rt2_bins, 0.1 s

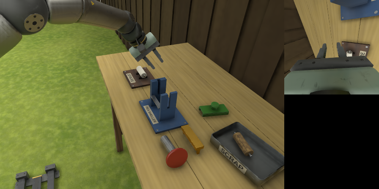R 759 298 135, 57 -2 -82, -82 4 -58, 34. Base. Camera 453 -414 544, 26 76 -60, 95 -33 -1

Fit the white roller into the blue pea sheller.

0 120 145 122 128 128 131 176 128 128 128
